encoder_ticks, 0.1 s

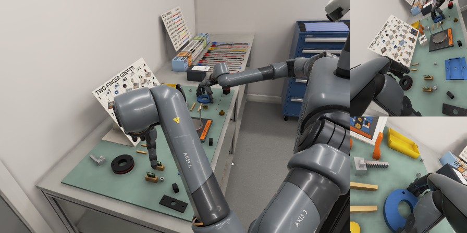R joints 23 67 -34 106 32 -69 68, 608 -380 24, 2 -2 -100, 90 -44 2, 91, tips 17 -8 123, 28 99 125, 6 100 125, -17 100 121. L joints 18 63 19 123 91 -97 -7, 482 318 254, 0 -1 -100, -70 71 0, 96, tips 17 13 122, 29 -106 123, 6 -107 125, -18 -107 121. Torso joints 627. Base. Camera 166 668 660, 45 -70 -55, -87 -48 -9
2307,2814,1659,3257,2417,1267,2825,91,17,-8,123,28,99,125,6,100,125,-17,100,121,2257,2762,2261,3442,3088,939,1972,96,17,13,122,29,-106,123,6,-107,125,-18,-107,121,627,0,0,2048

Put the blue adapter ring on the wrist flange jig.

2307,2814,1659,3257,2416,1267,2826,85,17,-6,123,28,101,124,6,94,125,-17,94,121,2258,2762,2261,3442,3088,939,1972,96,17,13,122,29,-106,123,6,-107,125,-18,-107,121,627,0,0,2048
